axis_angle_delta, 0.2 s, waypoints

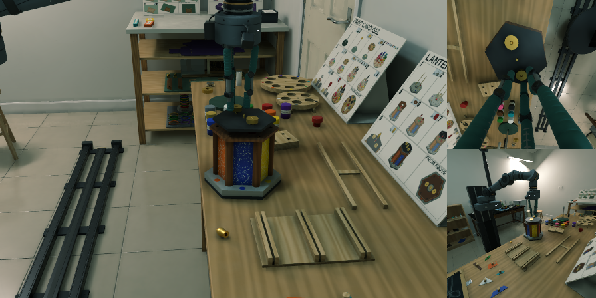R 693 200 1013, 0 0 -100, -66 -75 0, 32. Base. Camera 569 -766 1360, 9 90 -43, 100 -10 0

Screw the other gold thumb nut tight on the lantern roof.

position: 0.0 0.0 0.0; rotation: 0.00 0.00 1.00 16.0
base: 0.0 0.0 0.0
